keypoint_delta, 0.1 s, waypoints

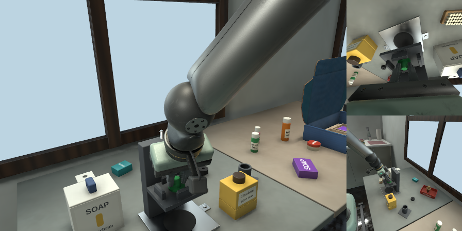R -5 294 446, -12 87 48, -95 4 -30, 19. Camera 413, -1 31 95, 100 4 0

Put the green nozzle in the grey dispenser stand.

R499516505494502492510502497
